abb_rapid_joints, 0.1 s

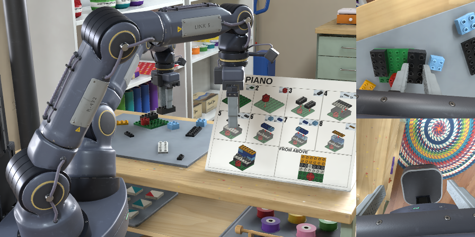R joints -37 39 5 65 -18 91 43, 440 40 258, 0 0 -100, 0 -100 0, 110. L joints 65 36 -24 50 11 77 -36, 164 766 89, 0 0 -100, 73 -68 0, 24. Torso joints 430. Base. Camera 495 -1295 642, -13 95 -28, 99 13 -3
T_ROB_R: MoveAbsJ [-36.5,38.7,4.9,64.9,-17.6,90.5,43.0], vmax, fine, tool0;
T_ROB_R: g_MoveTo 110.0;
T_ROB_L: MoveAbsJ [64.6,35.6,-24.5,49.8,10.7,77.0,-35.8], vmax, fine, tool0;
T_ROB_L: g_MoveTo 24.5;
Set_torso [430.0];
Set_base [0.0,0.0,0.0];

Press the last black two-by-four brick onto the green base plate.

T_ROB_L: MoveAbsJ [66.6,35.9,-25.2,50.5,11.9,76.1,-33.5], vmax, fine, tool0;
T_ROB_L: g_MoveTo 0.5;
